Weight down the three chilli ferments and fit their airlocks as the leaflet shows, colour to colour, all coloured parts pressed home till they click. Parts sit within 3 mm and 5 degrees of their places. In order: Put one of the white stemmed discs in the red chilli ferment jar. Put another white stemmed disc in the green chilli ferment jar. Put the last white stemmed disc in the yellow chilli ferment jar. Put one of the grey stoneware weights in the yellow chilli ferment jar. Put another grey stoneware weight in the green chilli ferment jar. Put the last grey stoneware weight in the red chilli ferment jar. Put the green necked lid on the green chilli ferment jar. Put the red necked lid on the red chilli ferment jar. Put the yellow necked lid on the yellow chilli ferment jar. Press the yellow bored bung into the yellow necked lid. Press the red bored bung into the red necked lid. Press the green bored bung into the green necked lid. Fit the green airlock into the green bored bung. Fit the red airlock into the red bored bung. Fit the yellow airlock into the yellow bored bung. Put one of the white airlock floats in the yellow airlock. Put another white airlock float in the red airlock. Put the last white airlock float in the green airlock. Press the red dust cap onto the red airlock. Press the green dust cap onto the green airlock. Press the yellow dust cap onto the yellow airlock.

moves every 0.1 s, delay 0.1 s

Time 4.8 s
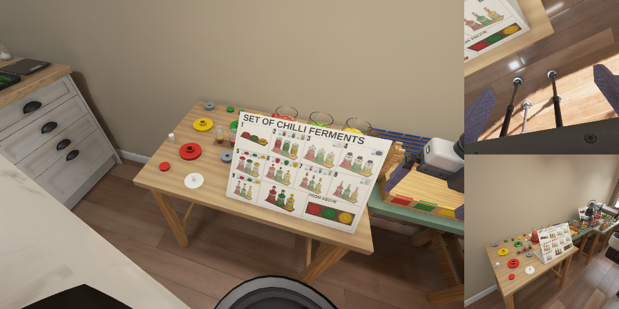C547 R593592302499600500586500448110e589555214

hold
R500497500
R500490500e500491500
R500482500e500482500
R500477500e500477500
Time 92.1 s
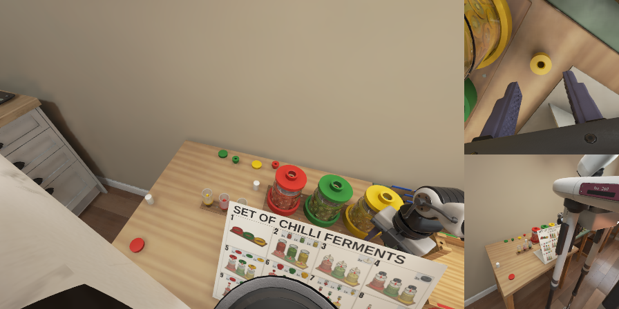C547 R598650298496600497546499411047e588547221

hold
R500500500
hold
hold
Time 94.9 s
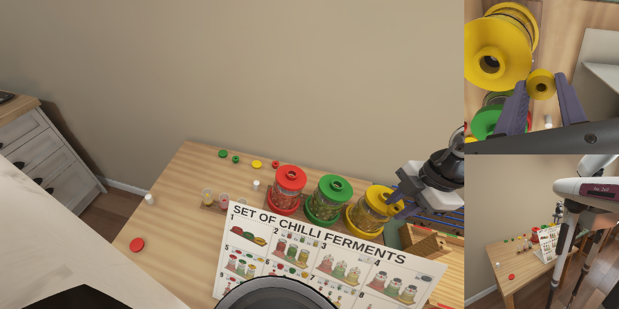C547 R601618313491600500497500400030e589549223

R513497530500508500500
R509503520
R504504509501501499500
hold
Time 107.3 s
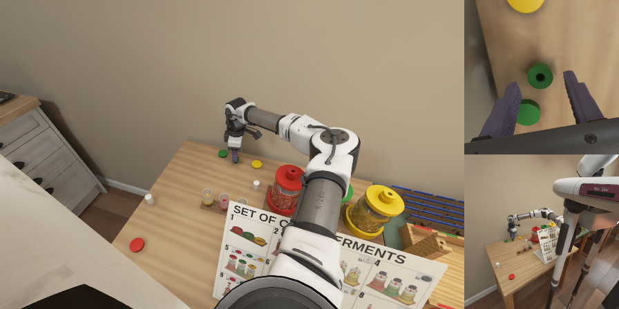C547 R502660395500600500485500401048e552578323

R501517501
R501512501501500500460
R500506500501500500460
R500501500500500500460
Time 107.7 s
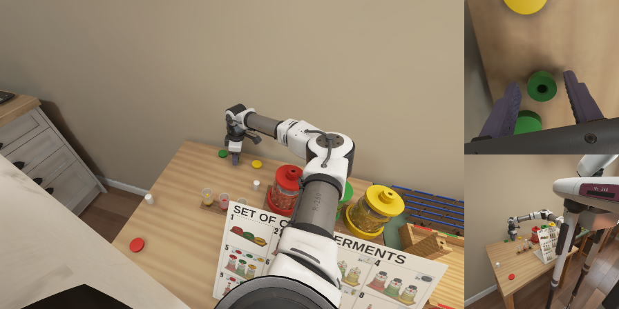C547 R502666396500600500485500401048e551581323

R500500500
R500500500500500500464
hold
R501494499
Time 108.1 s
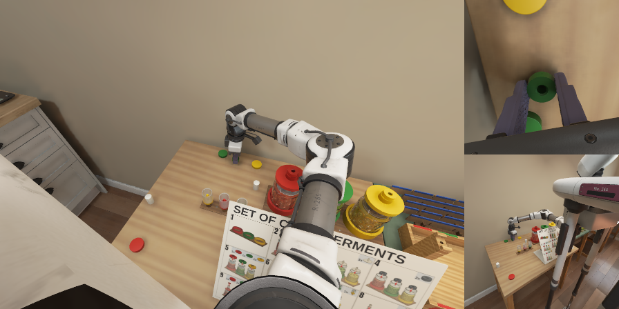C547 R502666396500600500485500401029e551581323

R502483499
R510470495
R521460489
R533456483
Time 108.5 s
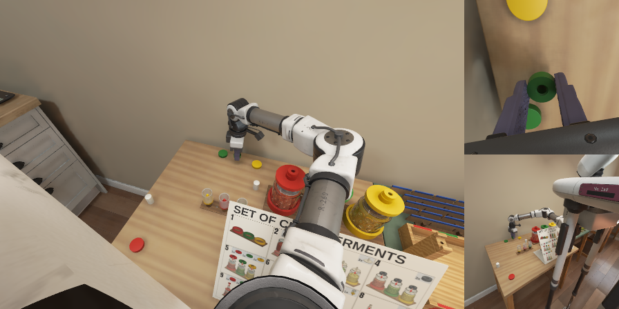C547 R505657394500600501485501401029e553578322

R541458478
R545462474
R547466472
R548468470
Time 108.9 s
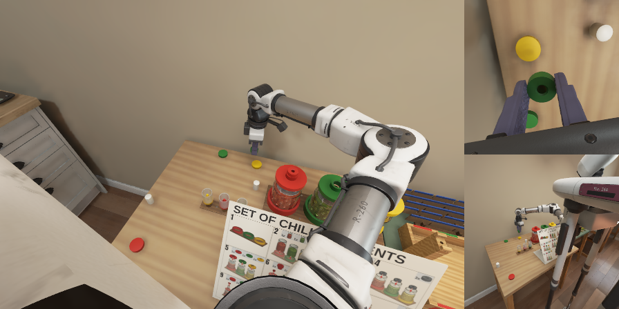C547 R522640385500600501485501401029e567566310

R549470469499499500500
R549473467
R549475464
R548477461
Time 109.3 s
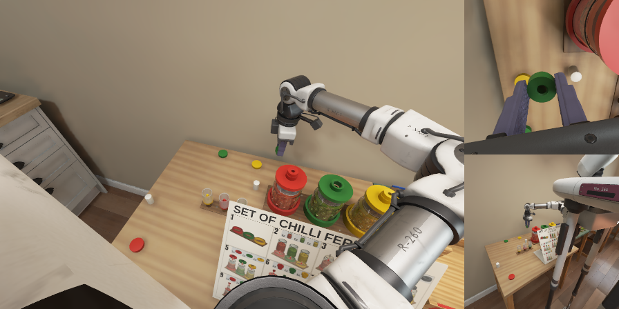C547 R543628371500600501486501401029e580558292

R546479459499499500500
R544481456
R542484454
R539489454
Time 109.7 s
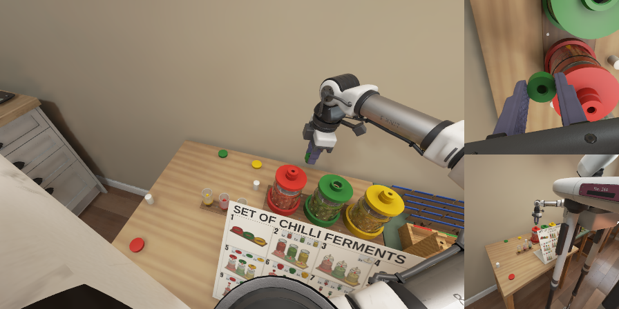C547 R562619353500600501487500401029e589553270

R533493458
R525498466
R516503476
R509505486
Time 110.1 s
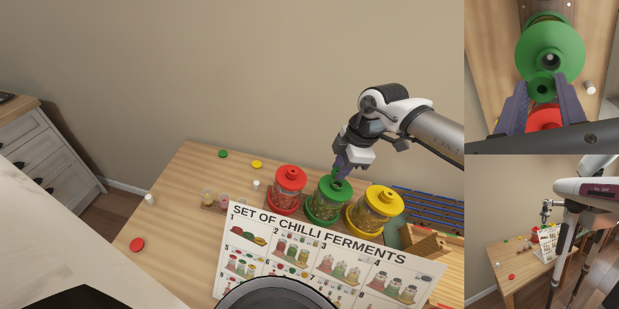C547 R574616337499600500487500401029e593552250

R504503494
hold
hold
R500507500
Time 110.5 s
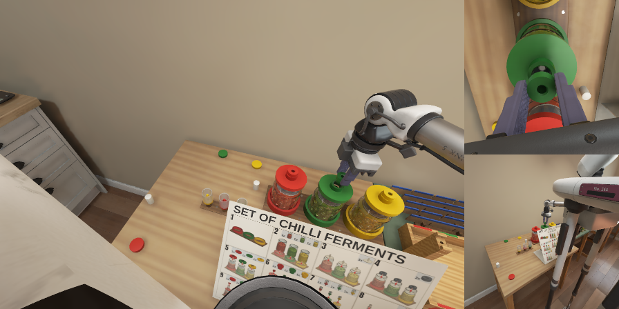C547 R576617335499600500487500401029e593552246

R500514499
R500517500
R500515500500499499500
R500516499
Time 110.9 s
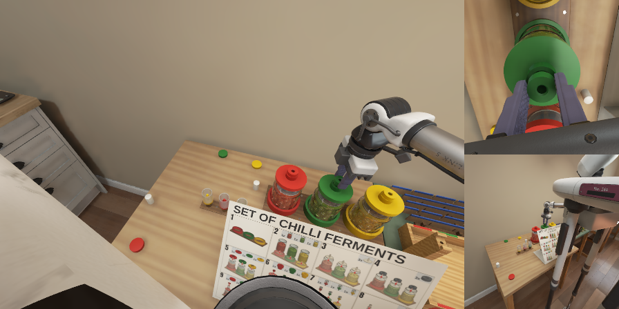C547 R576622335500600500487500401029e594554246

R501517499500500500500
R501516499
R501511499
R501506499
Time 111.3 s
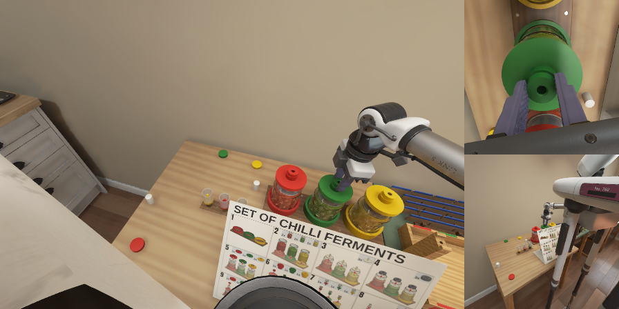C547 R576624335500600501488501401029e594556247

R500502499
R500501499
hold
hold
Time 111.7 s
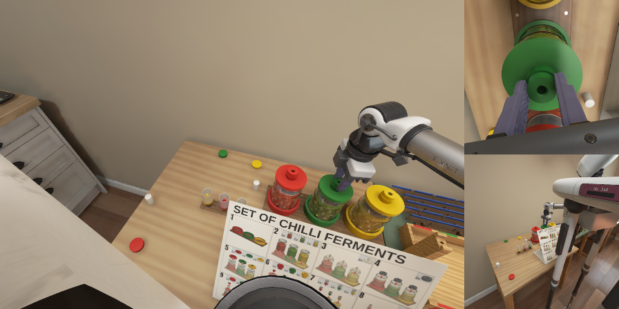C547 R576624335500600501488501401029e594555246

R500501499499500500517
hold
hold
hold
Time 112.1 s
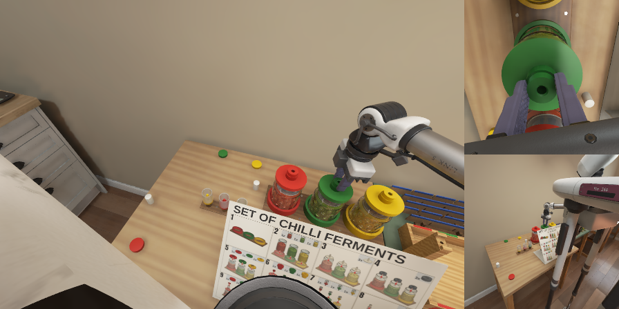C547 R576624335500600501488501401029e594555246

hold
hold
hold
hold
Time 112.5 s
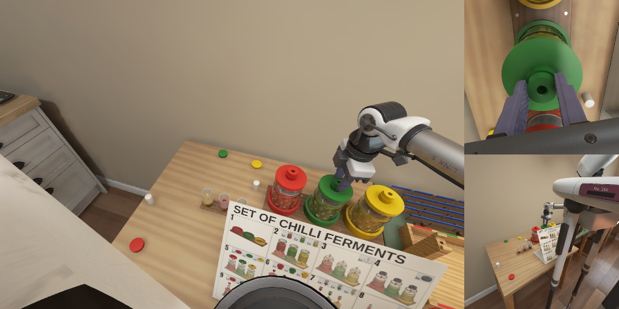C547 R576624335500600501488501401031e594555246

hold
R501501500
R500495500
R500487500
